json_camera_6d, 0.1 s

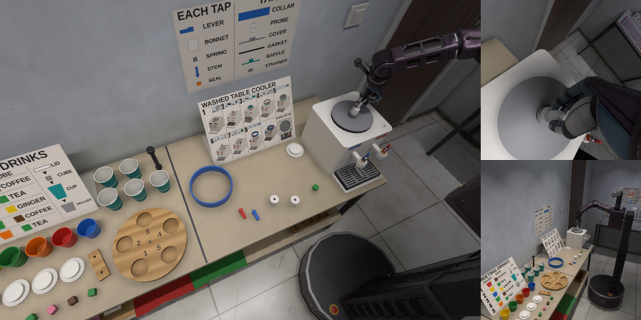R 457 -216 965, -35 65 68, 80 -18 58, 13, tips 12 25 104, 20 50 105, 5 52 105, -9 36 47, -18 35 43. Base. Camera 988, 2 -53 -85
{"arm": {"position": [0.457, -0.216, 0.965], "rotation": [-0.495, -0.742, 0.451, 0.797, -0.181, 0.576], "gripper": 0.013, "thumb": [0.012, 0.025, 0.104], "index": [0.020, 0.050, 0.105], "middle": [0.005, 0.052, 0.105], "ring": [-0.009, 0.036, 0.047], "little": [-0.018, 0.035, 0.043]}, "base": [0.000, 0.000, 0.000]}

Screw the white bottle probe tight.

{"arm": {"position": [0.456, -0.215, 0.966], "rotation": [-0.426, -0.771, 0.473, 0.830, -0.125, 0.543], "gripper": 0.000, "thumb": [0.016, 0.039, 0.099], "index": [0.018, 0.042, 0.102], "middle": [0.004, 0.044, 0.102], "ring": [-0.009, 0.035, 0.047], "little": [-0.018, 0.035, 0.043]}, "base": [0.000, 0.000, 0.000]}
